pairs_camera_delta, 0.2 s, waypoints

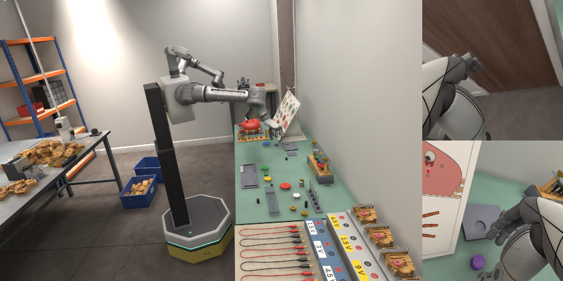R 442 -11 1831, 15 91 39, 69 19 -70, 50, tips 13 18 134, 25 83 135, 6 84 135, -11 44 71. L 180 -339 2392, 15 91 38, -89 29 -35, 104, tips 6 38 115, 25 -142 112, 7 -143 113, -11 -143 109. Base. Camera 807, -15 -91 -38

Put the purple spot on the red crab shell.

R: position x=+0 y=+2 z=+1 rotation rx=+0.0 ry=-0.1 rz=-0.1 grip=-3 thumb thumb_x=+0 thumb_y=+2 thumb_z=+0 index index_x=+0 index_y=-3 index_z=+0 middle middle_x=+0 middle_y=-2 middle_z=+0 ring ring_x=+0 ring_y=+0 ring_z=+0 | L: position x=+0 y=+0 z=+0 rotation rx=+0.1 ry=-0.5 rz=-0.3 thumb thumb_x=+0 thumb_y=+1 thumb_z=-1 index index_x=+0 index_y=+0 index_z=+0 middle middle_x=+0 middle_y=+0 middle_z=+0 ring ring_x=+0 ring_y=+0 ring_z=+0 | base forward=+0 left=+1 turn_left=+0.0
